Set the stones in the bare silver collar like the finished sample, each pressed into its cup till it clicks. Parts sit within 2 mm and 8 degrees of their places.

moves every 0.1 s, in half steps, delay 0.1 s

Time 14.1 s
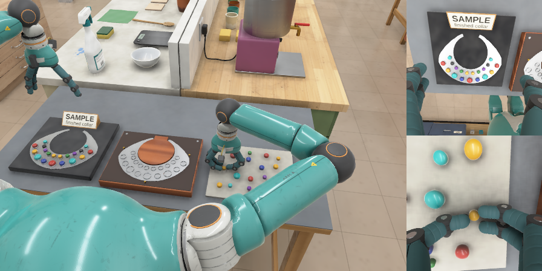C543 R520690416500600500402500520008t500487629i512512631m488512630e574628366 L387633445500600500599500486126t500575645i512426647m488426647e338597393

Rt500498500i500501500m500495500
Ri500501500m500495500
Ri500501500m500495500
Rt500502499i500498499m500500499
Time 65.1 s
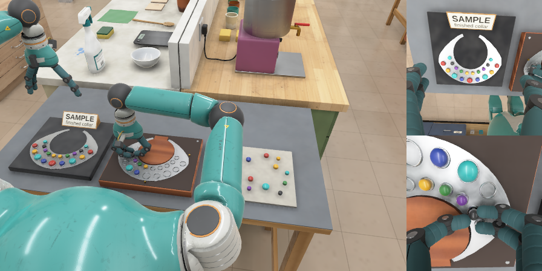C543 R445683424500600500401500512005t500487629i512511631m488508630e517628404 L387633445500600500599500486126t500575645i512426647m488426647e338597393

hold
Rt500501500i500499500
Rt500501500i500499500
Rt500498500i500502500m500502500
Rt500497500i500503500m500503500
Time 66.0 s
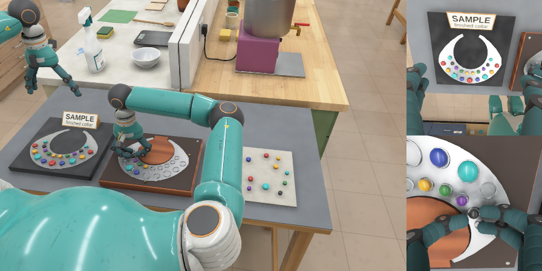C543 R445683424500600500401500512012t500484630i512514631m488512630e517628404 L387633445500600500599500486126t500575645i512426647m488426647e338597393

R500494500
R500484500
R493482498m500501500
R479488494
R477500492
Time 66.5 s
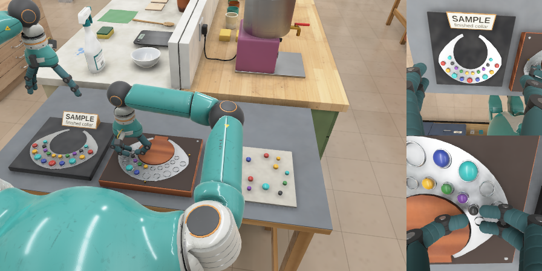C543 R444680423500600501401500512013t500484630i512514631m488514631e515627404 L387633445500600500599500486126t500575645i512426647m488426647e339597393

R489510497
R498518501
R500524500
R500526500
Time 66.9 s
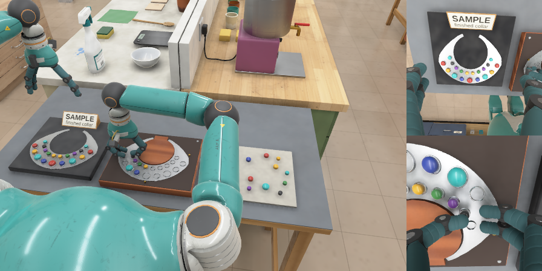C543 R442682423500600501401500512012t500485628i512514631m488514631e514628404 L387633445500600500599500486126t500575645i512426647m488426647e339597393

hold
Rt500499505
Rt500498506
hold
R496506501t500495508i500502500m500502500
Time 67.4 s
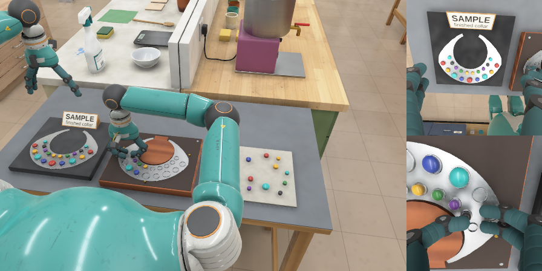C543 R442682422500600501401500512011t500486625i512514631m488514631e514628404 L387633445500600500599500486126t500575645i512426647m488426647e339597393

R496488501t500494508
R506474500t500494507
R523468500t500495504
R547472497t500501498
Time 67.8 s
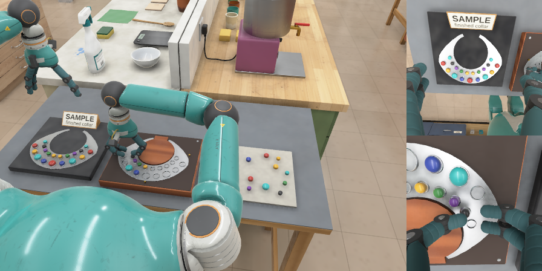C543 R443678423500600500401500512018t500481633i512516631m488516631e516626404 L387633445500600500599500486126t500575645i512426647m488426647e338597393

R576482496500502500500t500502496
R599490498t500503496e591492477
R613496496498502501500e601496468
R617500495e603502459
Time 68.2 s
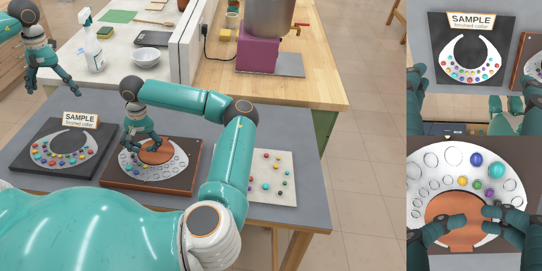C543 R461675422499600501401499513017t500482630i512516631m488516631e535624399 L387633445500600500599500486126t500575645i512426647m488426647e339597393

R620500496499504498500e604498448
R620498496
R619500494
R620502496498502501500
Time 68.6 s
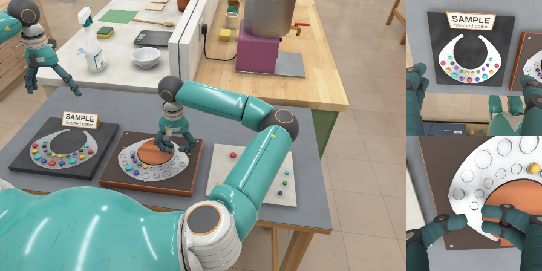C543 R487675421500600500401500515016t500483630i512516631m488516631e557624386 L387633445500600500599500486126t500575645i512426647m488426647e338597393

R618500496500504500500
R619500494
R619500494499502498500e562488419
R618500496e548484423
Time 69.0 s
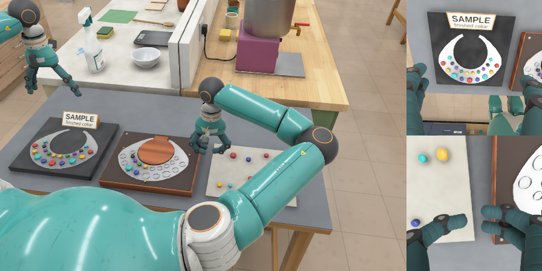C543 R514675419499600501401499517016t500483630i512516631m488516631e572623369 L387633445500600500599500486126t500575645i512426647m488426647e338597393

R620500496500502500500e541484425
R620508496500504500500
R620520496
R612532496500502500500
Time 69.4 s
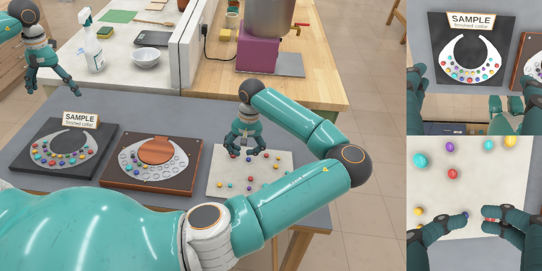C543 R541676418499600500402499519016t500483630i512516631m488516631e580621353 L387633445500600500599500486126t500575645i512426647m488426647e338597393

R599540496
R579538498499502498500
R552526499
R527514500
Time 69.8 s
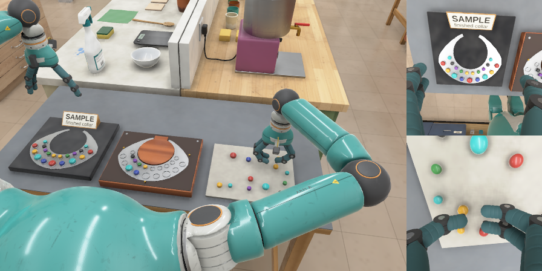C543 R560684417499600500402500520016t500483630i512516631m488516631e583622346 L387633445500600500599500486126t500575645i512426647m488426647e338597393

hold
hold
hold
R497504497
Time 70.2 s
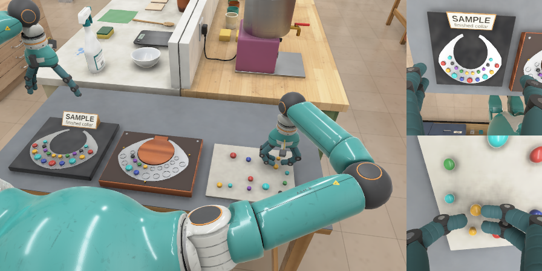C543 R563685417500600500402500520016t500483630i512516631m488516631e583622346 L387633445500600500599500486126t500575645i512426647m488426647e339597393

R496510495
R499514496
R499518498
R500518500
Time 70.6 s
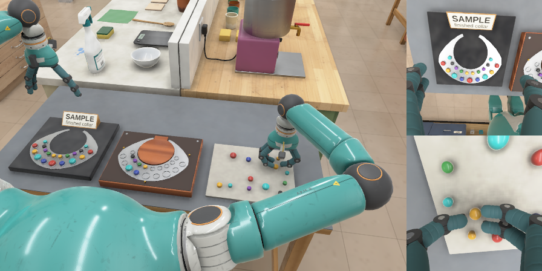C543 R562687417500600500402500520016t500483630i512516631m488516631e583622345 L387633445500600500599500486126t500575645i512426647m488426647e339597393

R501516502
R500510500
R500504500
hold
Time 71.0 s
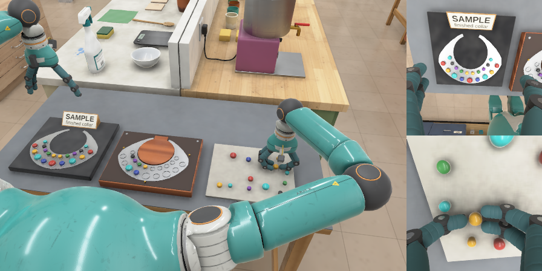C543 R562690417500600500402500520016t500483629i512516631m488516631e583623346 L387633445500600500599500486126t500575645i512426647m488426647e339597393

hold
Rt500504500i500495500m500495500
R500500500
Rt500504500i500495500
Rt500501500i500495500m500495500
Rt500498500i500495500m500501500
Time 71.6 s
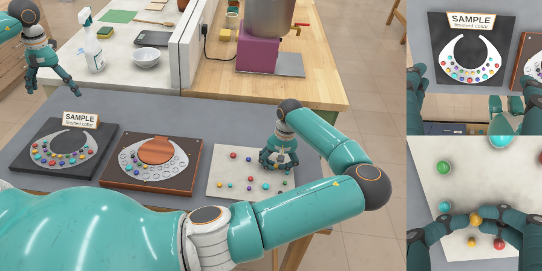C543 R562690417500600500402500520009t500486630i512512631m488513631e583623346 L387633445500600500599500486126t500575645i512426647m488426647e339597393

Rt500499500i500499500m500499500
Rt500501499i500500499m500499499
hold
R500494500t500503499m500498499
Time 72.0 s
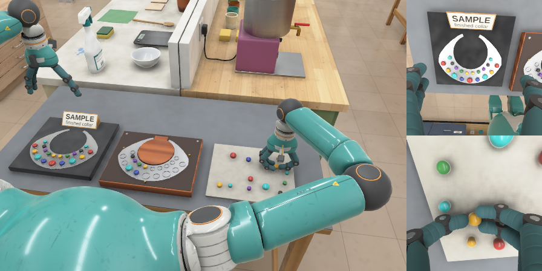C543 R562690417500600500402500520009t500485630i512510631m488512631e583623346 L387633445500600500599500486126t500575645i512426647m488426647e339597393

R500480500
R492468500
R477468499
R452460500e495486510
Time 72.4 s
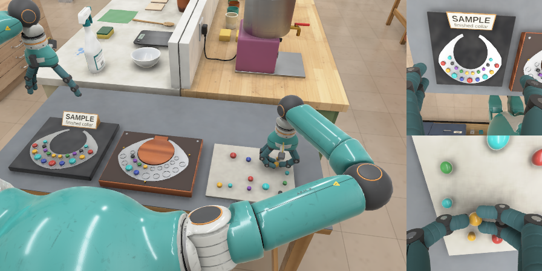C543 R561685417500600500402500520008t500486629i512511630m488512631e583622346 L387633445500600500599500486126t500575645i512426647m488426647e339597393

R425444499
R402448500
R387474498
R380494498
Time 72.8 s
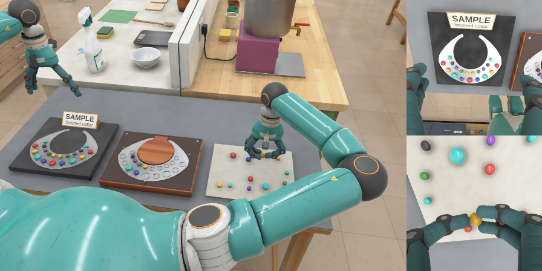C543 R543675417500600500402500520008t500486629i512511630m488512631e580621354 L387633445500600500599500486126t500575645i512426647m488426647e339597393

R379500498
R379502498e460508576
R379502498e450508579
R379500498e441510582
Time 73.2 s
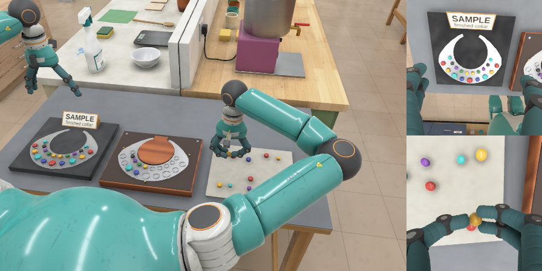C543 R516675416500600500402500520008t500486629i512511630m488512631e571623371 L387633445500600500599500486126t500575645i512426647m488426647e339597393

R379500500e434506580
R381500500
R379498498
R379500498
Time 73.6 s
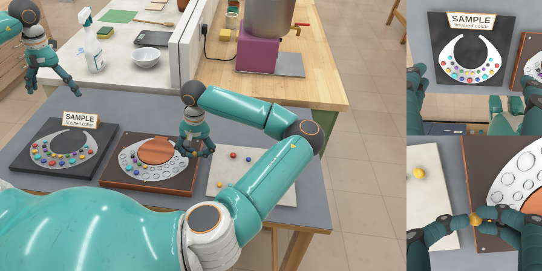C543 R489675416500600500402500520008t500486629i512511630m488512631e554624388 L387633445500600500599500486126t500575645i512426647m488426647e339597393

R379502498
R379500498e397496553
R379500498e394494544
R387504498e395496533
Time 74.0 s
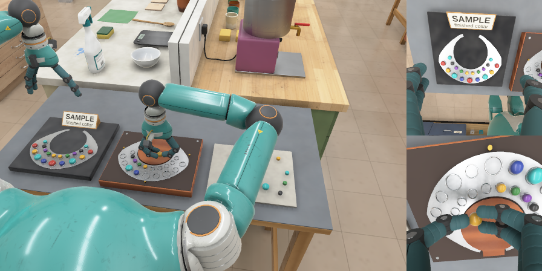C543 R462675416500600500402500520008t500486629i512511630m488512631e531624400 L387634445500600500599500486126t500575645i512426647m488426647e339598393

R399514498
R422522498
R450516500
R473510502
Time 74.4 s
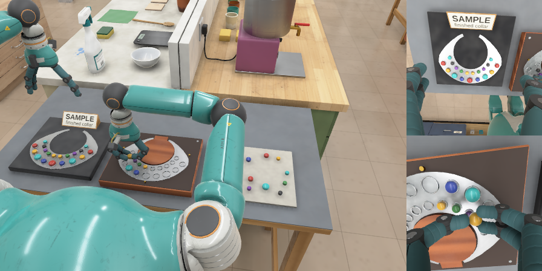C543 R442678415500600500402500520008t500486629i512511630m488512631e515626404 L387633445500600500599500486126t500575645i512426647m488426647e339597393

R490510501
R498508501
R502504499
hold
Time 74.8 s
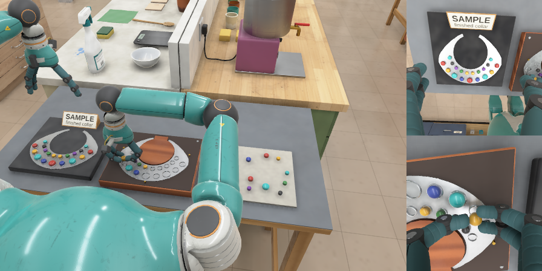C543 R440680416500600500402500520008t500486629i512511630m488512631e513626404 L387633445500600500599500486126t500575645i512426647m488426647e338597393

R500500500
hold
R500504500
R498512501
R498516501
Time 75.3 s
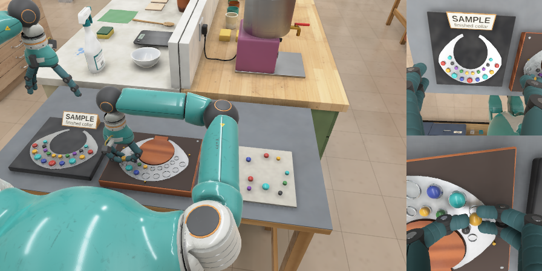C543 R440681416499600500402499520008t500486629i512511630m488512631e513627404 L387633445500600500599500486126t500575645i512426647m488426647e338597393

R498512501
R500506500
hold
hold
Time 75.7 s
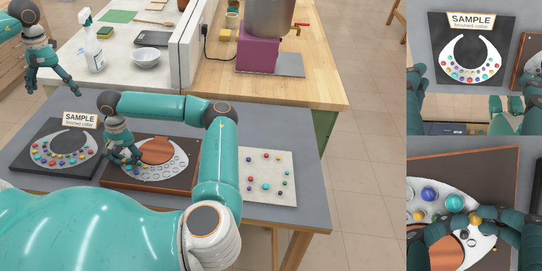C543 R439683416499600500402499520008t500486629i512511630m488512631e513628404 L387633445500600500599500486126t500575645i512426647m488426647e338597393

R500500500
hold
Rt500501500m500499500
Rt500499500m500499500
Rt500498500i500502500m500502500
Rt500497500i500503500m500503500
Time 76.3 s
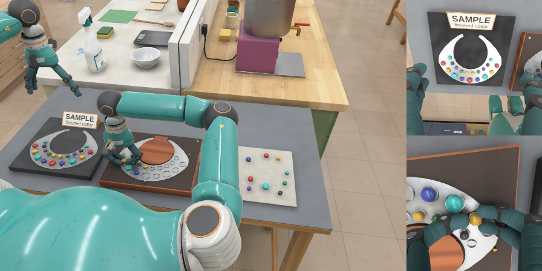C543 R439683416499600500402499520009t500485630i512511630m488512631e513628404 L387633445500600500599500486126t500575645i512426647m488426647e338597393

Rt500497500i500504500m500504500
Rt500498500i500504500
hold
hold
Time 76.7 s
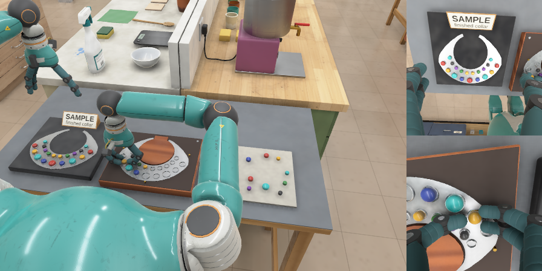C543 R439683416499600500402499520016t500482630i512515630m488516631e513628404 L387633445500600500599500486126t500575645i512426647m488426647e338597393

R500494500
R500484500t500501500
R492482502
R476488505
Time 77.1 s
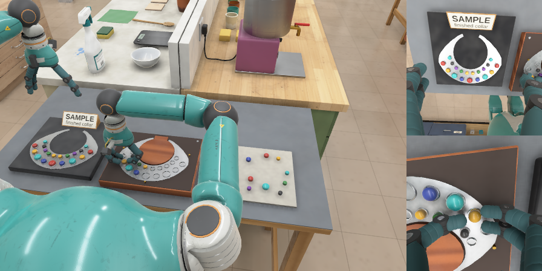C543 R439681416499600500402499520016t500482629i512516631m488516631e513627404 L387633445500600500599500486126t500575645i512426647m488426647e338597393

R472498504
R484508503
R496518501
R500524500
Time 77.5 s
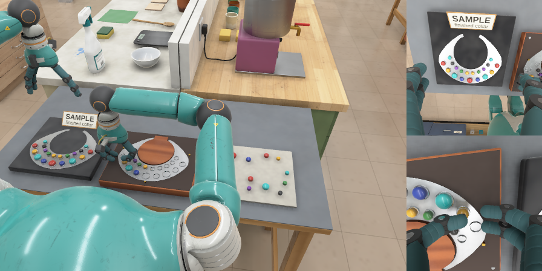C543 R435681417500600500402500520015t500483629i512516631m488516631e509627405 L387633445500600500599500486126t500575645i512426647m488426647e338597393

R500524500
R500522500t500498503
Rt500497505
hold
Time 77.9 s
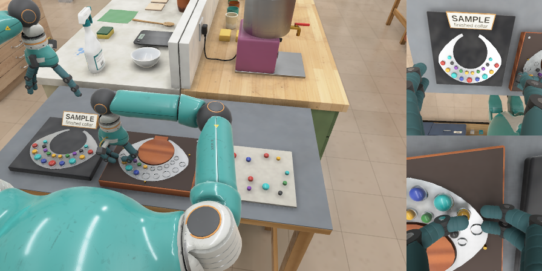C543 R435682416500600500402500520014t500485625i512516631m488516631e509628405 L387633445500600500599500486126t500575645i512426647m488426647e339597393

Rt500496507
R496506501
R496488501t500496508
R506476498500500500500t500496507
R524468495t500497504e524476497
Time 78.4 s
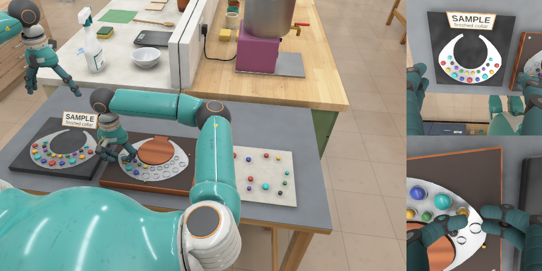C543 R435680417500600500402500520017t500481632i512516631m488516631e509627405 L387634445500600500599500486126t500575645i512426647m488426647e338597393

R548472494t500501498e546478495
R575482492500498500500t500502496
R595490491
R609498489498498501500t500501498
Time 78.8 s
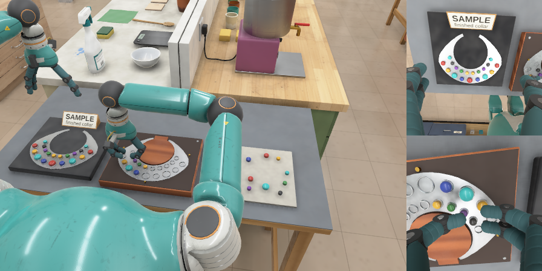C543 R448675415500600501402500519017t500482631i512516631m488516631e524624402 L387633445500600500599500486126t500575645i512426647m488426647e338597393

R615500487498496501500
R616500484e609498453
R619500486499498498500
R617500486499498498500
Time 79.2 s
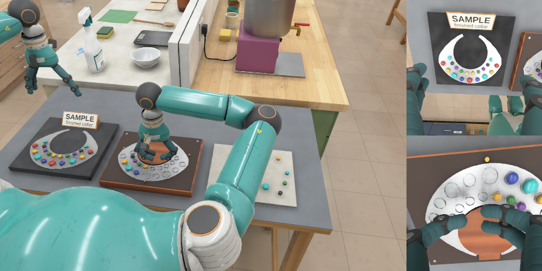C543 R473675412499600500402499517016t500482630i512516631m488516631e548624392 L387633445500600500599500486126t500575645i512426647m488426647e338597393

R617500486500496500500
R617500486
R615500487499498498500
R615500487499498498500e572482406
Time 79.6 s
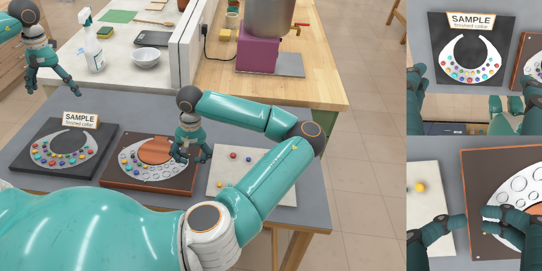C543 R499675409499600501401499515016t500482630i512516631m488516631e569624374 L387633445500600500599500486126t500575645i512426647m488426647e338597393

R615508487498496499500
R615522487
R611534488500498500500
R599540489
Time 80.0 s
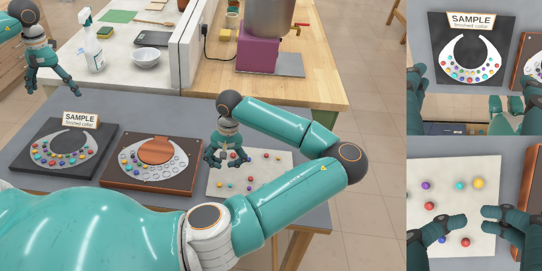C543 R525678406499600500401500513016t500482630i512516631m488516631e581621352 L387633445500600500599500486126t500575645i512426647m488426647e338597393

R575536492500498500500
R551526495
R526514496
R510504499
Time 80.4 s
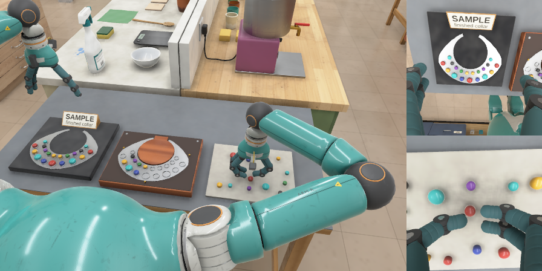C543 R540685404499600500401499512016t500482630i512516631m488516631e583620343 L387633445500600500599500486126t500575645i512426647m488426647e338597393

hold
hold
hold
R498512501
R496524499
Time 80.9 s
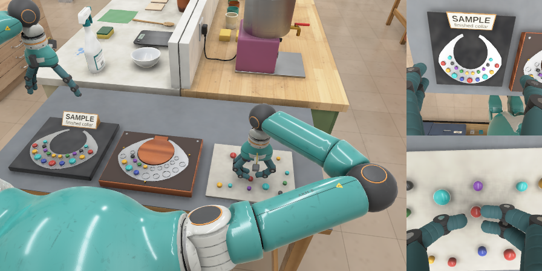C543 R540685404499600500401499512016t500482630i512516631m488516631e583620343 L387633445500600500599500486126t500575645i512426647m488426647e339597393

R498526499
R500518500
R500510500
hold
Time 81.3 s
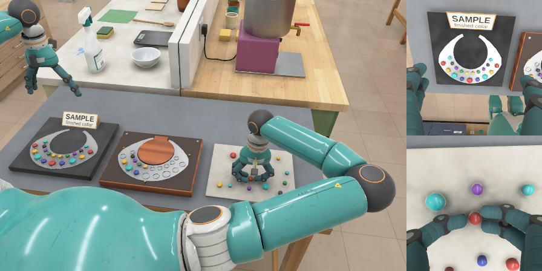C543 R540690404499600500401499512016t500482629i512516631m488516631e583622344 L387633445500600500599500486126t500575645i512426647m488426647e339597393

hold
Rt500505500i500495500m500495500
hold
R500500500m500495500
Rt500499500i500495500m500495500
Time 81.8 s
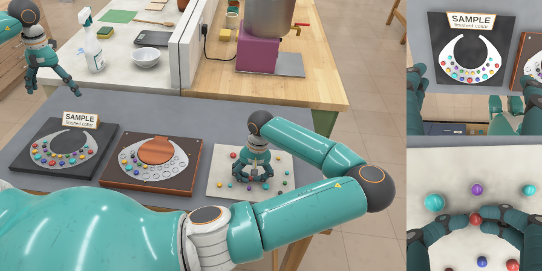C543 R540690404499600500401499512009t500486629i512513631m488513631e583622344 L387633445500600500599500486126t500575645i512426647m488426647e339597393

Rt500500499i500499499m500499499
Ri500500499m500500499
R500494500
R500480500t500502500i500499500
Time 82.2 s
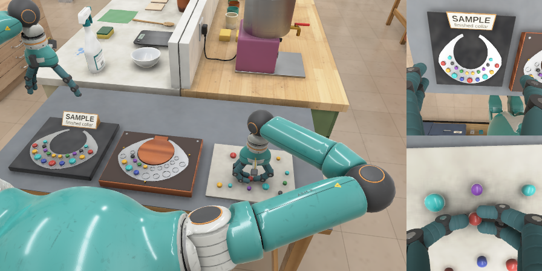C543 R540690404499600500401499512009t500485629i512512630m488512630e583622344 L387633445500600500599500486126t500575645i512426647m488426647e339597393

R492470502i500499500m500499500
R478470504502502499500
R454460507500506500500e489492533
R429442513500508500500t500501499e480496558
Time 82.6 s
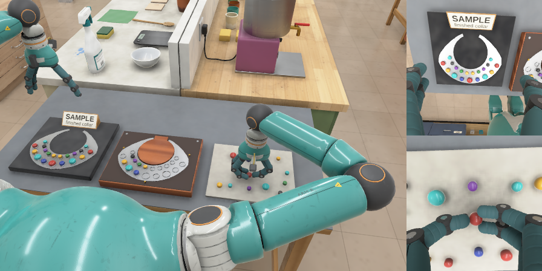C543 R537683405500600500401500513009t500486630i512512631m488512631e582620347 L387633445500600500599500486126t500575645i512426647m488426647e339597393

R407446517499510498500e471504579
R391474520500514500500
R387494521500514500500
R385500521498514501500
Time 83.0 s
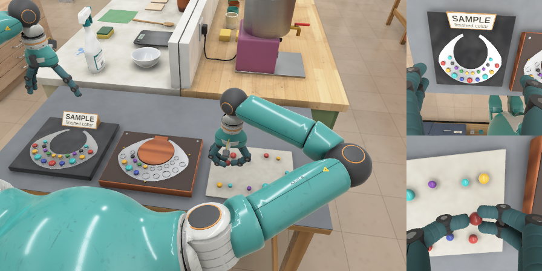C543 R515675409500600500402500522009t500486629i512512631m488512631e573623367 L387633445500600500599500486126t500575645i512426647m488426647e339597393

R385500521498514501500
R385500521500514500500e418504589
R385500521502514501500e414496577
R385500519502514501500
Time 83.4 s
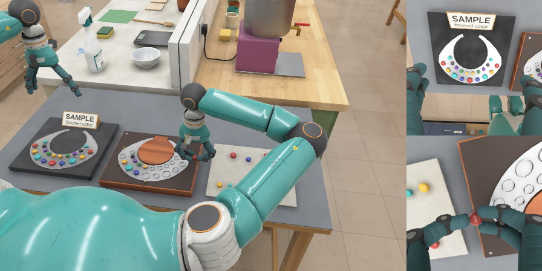C543 R490675413500600500405501532009t500486629i512512631m488512631e556624387 L387633445500600500599500486126t500575645i512426647m488426647e339597393

R385500519500514500500
R387500521500514500500
R385500521501514502500
R385500519501514502500
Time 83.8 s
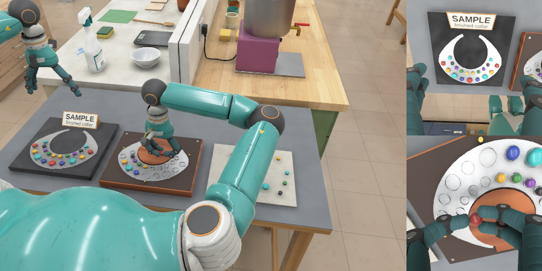C543 R464675418501600500409501542009t500486629i512512631m488512631e532625400 L387633445500600500599500486126t500575645i512426647m488426647e339597393

R393506519501512502500
R403516518502512501500e405498518
R425520514502510501500
R452514508501506502500
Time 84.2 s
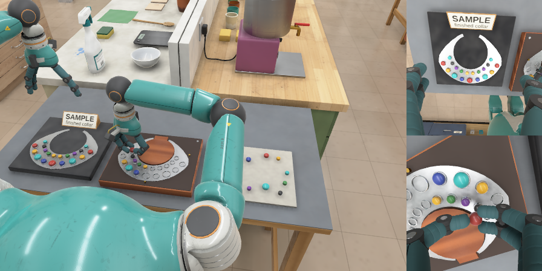C543 R441677422500600500414500551009t500486629i512512631m488512631e512625404 L387633445500600500599500486126t500575645i512426647m488426647e339597393

R476512503
R490510503
R498508501
hold
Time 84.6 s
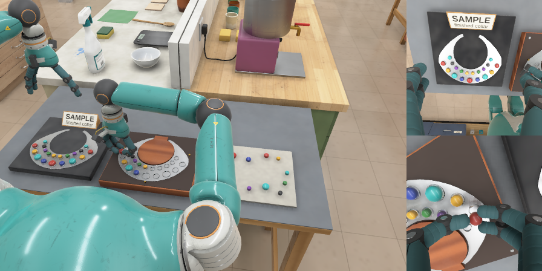C543 R436680423500600500415500552009t500486629i512512631m488512631e509626405 L387633445500600500599500486126t500575645i512426647m488426647e338597393

hold
hold
R501508502
R502516501
R502516499
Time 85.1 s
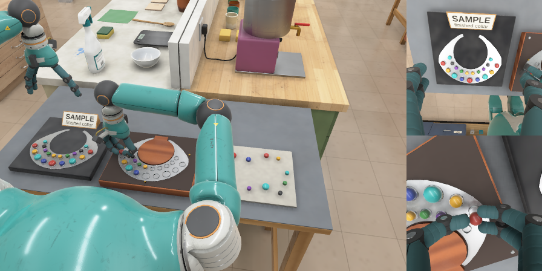C543 R437681423500600500415500552009t500486629i512512631m488512631e509627405 L387633445500600500599500486126t500575645i512426647m488426647e338597393

R500510500
hold
R500502500
hold
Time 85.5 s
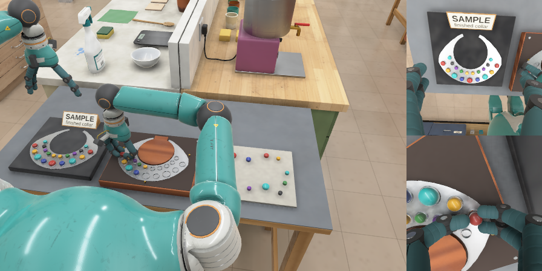C543 R437683423500600500415500552009t500486629i512512631m488512631e509628405 L387633445500600500599500486126t500575645i512426647m488426647e338597393

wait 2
Rt500501500
Rt500499500i500501500m500501500
Rt500497500i500502500m500502500
Rt500496500i500504500m500504500
Rt500497500i500503500m500503500
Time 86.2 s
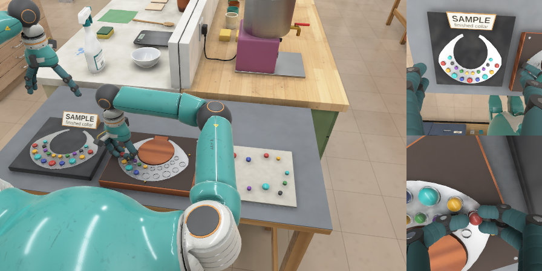C543 R437683423500600500415500552012t500484629i512513631m488513631e509628405 L387633445500600500599500486126t500575645i512426647m488426647e338597393

Rt500499500i500503500
Rm500501500
R500498500
R500488500
R498480501
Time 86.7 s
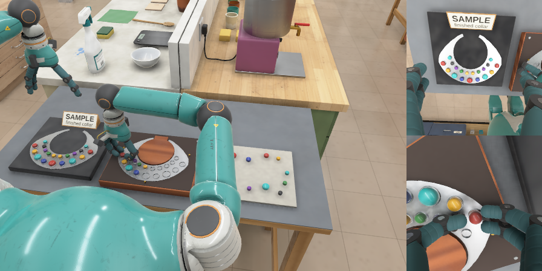C543 R437683423500600500415500552016t500482629i512516631m488516631e509627405 L387633445500600500599500486126t500575645i512426647m488426647e338597393

R486484508
R474494516
R481504512
R493512504
